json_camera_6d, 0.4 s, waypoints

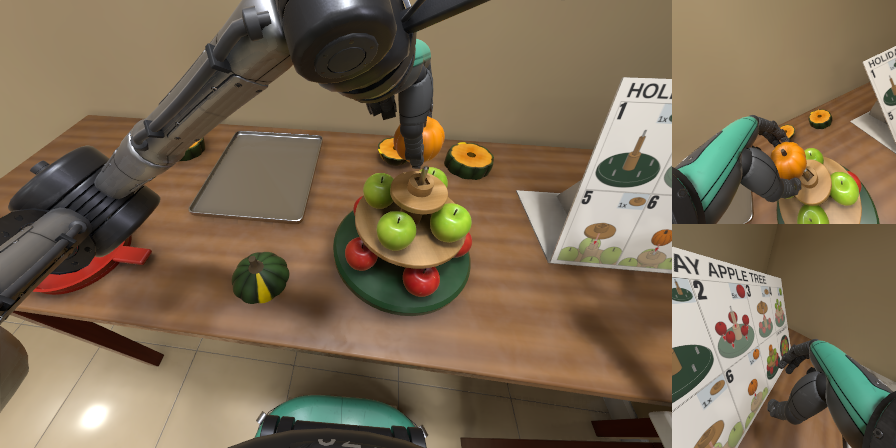R 527 12 358, 29 28 92, 94 -24 -23, 48, tips 15 15 125, 24 78 125, 7 78 125, -10 40 66, -21 39 59. L 98 -107 317, 36 49 79, -18 87 -45, 51, tips 15 -12 124, 24 -78 125, 6 -78 125, -10 -42 56, -22 -42 51. Base. Head 4 44. Camera 431, -1 -62 -78
{"right": {"position": [0.527, 0.012, 0.358], "rotation": [-0.155, -0.931, 0.330, 0.945, -0.237, -0.225], "gripper": 0.048, "thumb": [0.015, 0.015, 0.125], "index": [0.024, 0.078, 0.125], "middle": [0.007, 0.078, 0.125], "ring": [-0.010, 0.040, 0.066], "little": [-0.021, 0.039, 0.059]}, "left": {"position": [0.098, -0.107, 0.317], "rotation": [0.915, -0.025, -0.402, -0.176, 0.873, -0.455], "gripper": 0.051, "thumb": [0.015, -0.012, 0.124], "index": [0.024, -0.078, 0.125], "middle": [0.006, -0.078, 0.125], "ring": [-0.010, -0.042, 0.056], "little": [-0.022, -0.042, 0.051]}, "base": [0.000, 0.000, 0.000], "head": [0.069, 0.774]}

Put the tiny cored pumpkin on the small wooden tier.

{"right": {"position": [0.527, 0.012, 0.357], "rotation": [-0.156, -0.931, 0.330, 0.945, -0.238, -0.225], "gripper": 0.049, "thumb": [0.015, 0.015, 0.125], "index": [0.024, 0.078, 0.125], "middle": [0.007, 0.078, 0.125], "ring": [-0.010, 0.040, 0.065], "little": [-0.021, 0.039, 0.060]}, "left": {"position": [0.113, -0.099, 0.311], "rotation": [0.902, 0.001, -0.432, -0.216, 0.867, -0.448], "gripper": 0.036, "thumb": [0.016, -0.028, 0.123], "index": [0.023, -0.070, 0.124], "middle": [0.006, -0.070, 0.123], "ring": [-0.011, -0.042, 0.056], "little": [-0.022, -0.042, 0.051]}, "base": [0.000, 0.000, 0.000], "head": [0.069, 0.774]}
